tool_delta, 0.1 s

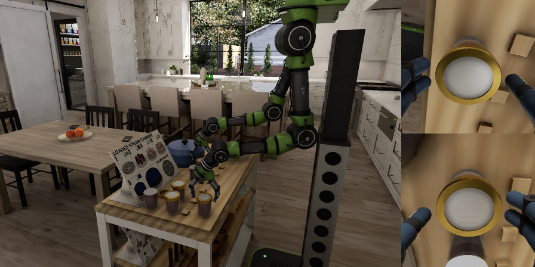R 7 614 1458, 2 100 0, 96 -2 -28, 84, tips 0 -52 145, 12 50 146, -12 50 146. L 17 615 1032, 2 100 -1, -97 2 26, 85, tips 0 52 145, 12 -50 147, -12 -50 146. Base. Camera 1516, 0 29 96, 100 0 0

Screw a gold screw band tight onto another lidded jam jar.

R500500500500500500482t500513500i500488500m500488500 L500500500500500500482t500487500i500512500m500513500 B500500500
